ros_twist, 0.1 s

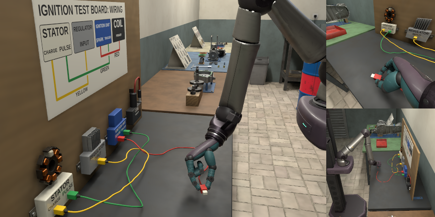R 433 228 41, -21 55 -81, 94 35 0, 4, tips 16 34 123, 16 60 124, 7 44 63, -10 42 57, -22 41 51. Base. Camera 384 954 515, 21 -92 -32, -98 -22 0

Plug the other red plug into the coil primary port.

twist: {linear: {x: 0.001, y: -0.008, z: 0.004}, angular: {x: 0.00, y: 0.00, z: 0.00}}
gripper: {position: 0.000}
thumb: {thumb_x: 0.000, thumb_y: 0.000, thumb_z: 0.000}
index: {index_x: 0.000, index_y: 0.000, index_z: 0.000}
middle: {middle_x: 0.000, middle_y: 0.000, middle_z: 0.000}
ring: {ring_x: 0.000, ring_y: 0.000, ring_z: 0.000}
little: {little_x: 0.000, little_y: 0.000, little_z: 0.000}
cmd_vel: {linear: {x: 0.000, y: 0.000}, angular: {z: 0.00}}
